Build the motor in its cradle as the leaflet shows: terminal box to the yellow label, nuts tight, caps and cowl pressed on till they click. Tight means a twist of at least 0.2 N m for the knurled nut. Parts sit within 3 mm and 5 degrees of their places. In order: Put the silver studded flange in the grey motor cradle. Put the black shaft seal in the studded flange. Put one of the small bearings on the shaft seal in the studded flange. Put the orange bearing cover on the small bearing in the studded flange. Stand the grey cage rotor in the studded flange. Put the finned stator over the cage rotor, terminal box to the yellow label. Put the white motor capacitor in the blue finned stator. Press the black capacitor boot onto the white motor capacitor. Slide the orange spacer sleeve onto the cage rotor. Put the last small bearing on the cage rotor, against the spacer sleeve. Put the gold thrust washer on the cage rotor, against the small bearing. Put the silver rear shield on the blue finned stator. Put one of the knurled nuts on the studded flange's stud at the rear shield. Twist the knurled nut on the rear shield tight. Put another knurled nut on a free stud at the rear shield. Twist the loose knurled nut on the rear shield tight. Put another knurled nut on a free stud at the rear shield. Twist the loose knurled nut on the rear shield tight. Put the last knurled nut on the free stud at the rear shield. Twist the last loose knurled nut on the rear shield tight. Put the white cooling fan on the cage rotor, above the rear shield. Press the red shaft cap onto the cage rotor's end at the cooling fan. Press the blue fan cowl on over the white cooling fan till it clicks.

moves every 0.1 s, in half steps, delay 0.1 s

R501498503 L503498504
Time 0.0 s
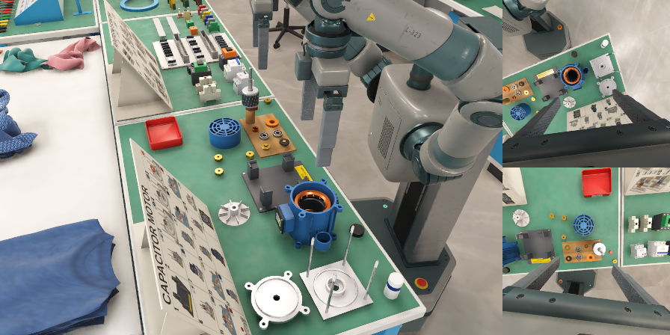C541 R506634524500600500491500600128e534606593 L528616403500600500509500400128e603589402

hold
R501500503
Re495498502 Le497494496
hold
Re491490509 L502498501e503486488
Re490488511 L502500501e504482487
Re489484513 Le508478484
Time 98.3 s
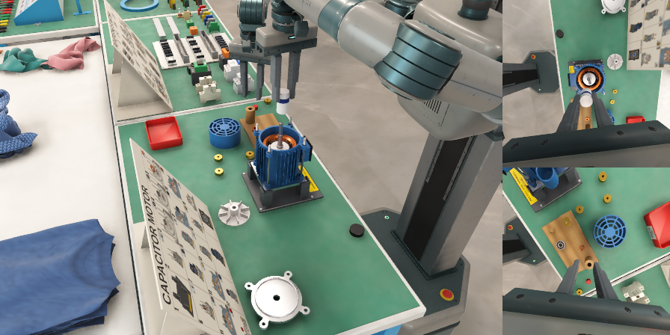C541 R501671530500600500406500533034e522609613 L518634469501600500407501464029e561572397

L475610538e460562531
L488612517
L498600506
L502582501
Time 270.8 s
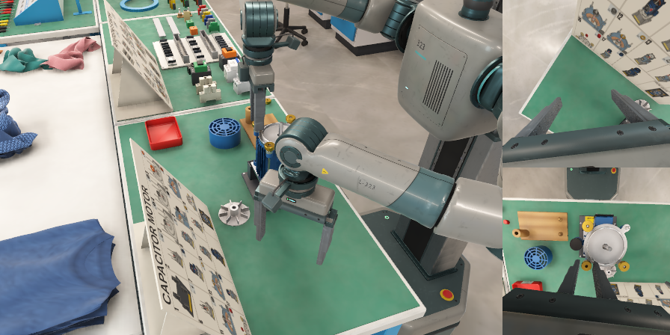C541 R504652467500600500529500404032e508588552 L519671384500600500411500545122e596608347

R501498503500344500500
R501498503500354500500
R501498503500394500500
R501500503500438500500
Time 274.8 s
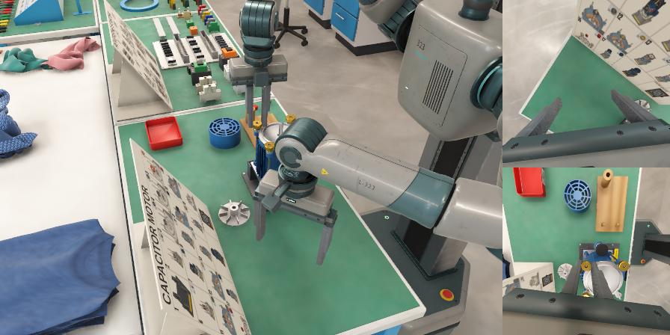C541 R504652467500600500598500517024e529549542 L519671384500600500411500545122e596608347

hold
R503496503500450500514
R503496503500400500508e453554527
R501498503500358500500
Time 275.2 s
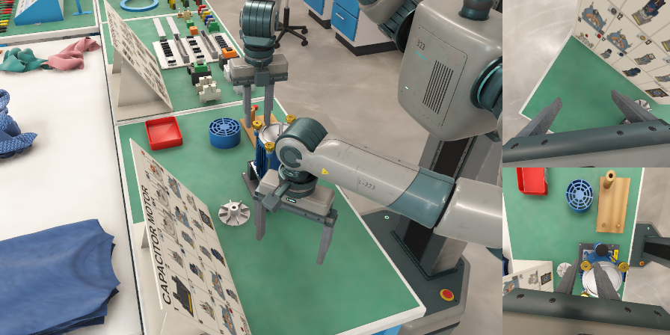C541 R504652467500600500596500528036e529549542 L519671384500600500411499545122e596608347

R499500504500342500500
R497500503500338500500e454570525
R499500502500336500500
R501498503500336500500e466558514
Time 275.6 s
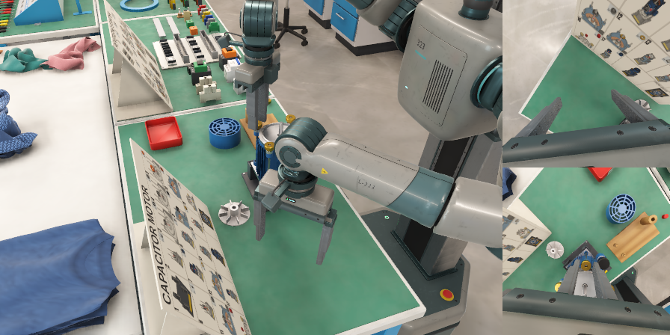C541 R504652467500600500544500590032e520560548 L519671384500600500411500545122e596608347

R503498503500334500500
R501498503500334500500e472552509
R501500503500334500500
R501500503499334502500e477548505
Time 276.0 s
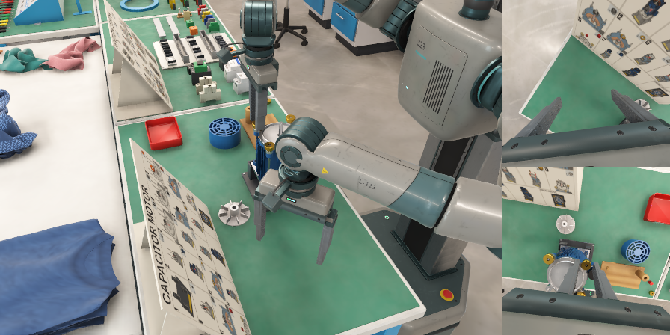C541 R504652467500600500457500590032e516568550 L519671384500600500411500545122e596608347

R501500503499334502500
R501498503499336502500
R501498503500338500500e481546500
R501498503500340500500
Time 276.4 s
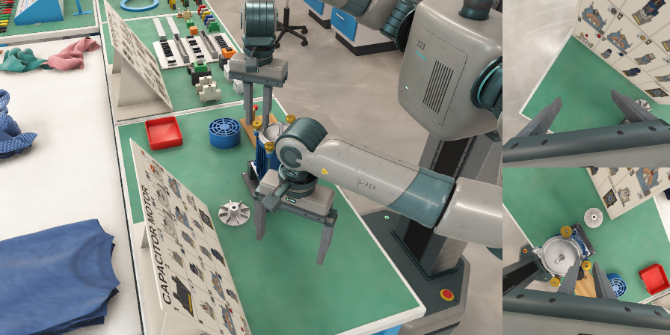C541 R504652467500600500403500524032e512576552 L519671384500600500411500545122e596608346

R501498503500342500500e485538499
R501498503500342500500
R501498503500342500500e488536498
R501500503499344502500
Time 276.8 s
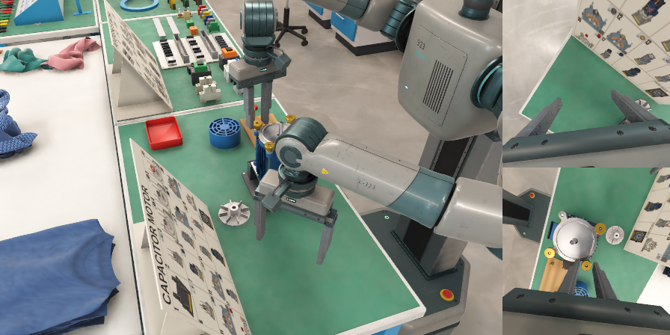C541 R504652467500600500419500442032e510582552 L519671384500600500411500545122e596608346

R501500504499350502500e491530497
R503498503499350502500e494518498
R501498503500350500500
R501498503500346500500e495520496
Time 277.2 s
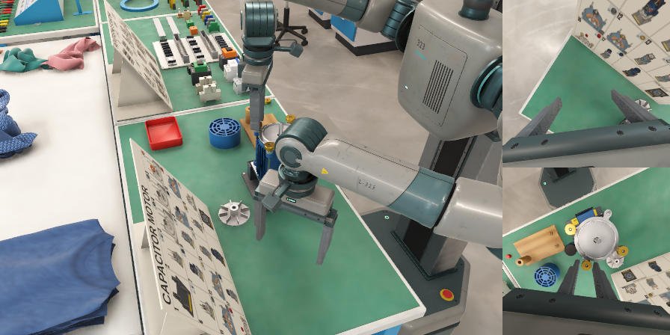C541 R504652467500600500487500401032e508586552 L519671384500600500411500545122e596608347

R501500503500344500500
R501498503500342500500e492528497
R501498503500342500500
R501498503500352500500e493526496
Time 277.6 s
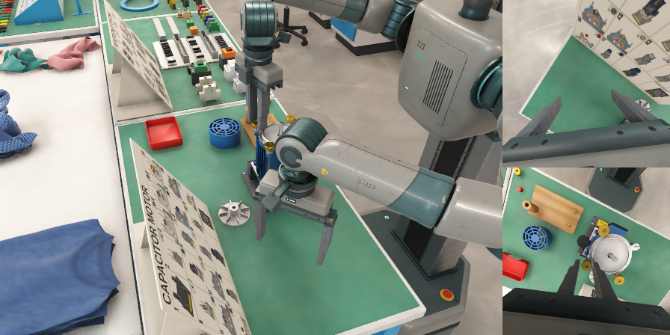C541 R504652467500600500565500424032e507589552 L519671384500600500411500545122e596608347

R501498503500394500500
R501500503500438500500
hold
hold
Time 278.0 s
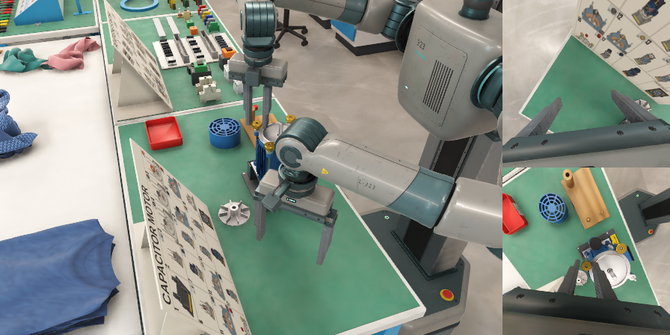C541 R504652467500600500596500471032e507592552 L519671384500600500411500545122e596608346

hold
hold
R503498503498548499488
R501498503498596499500e504486501
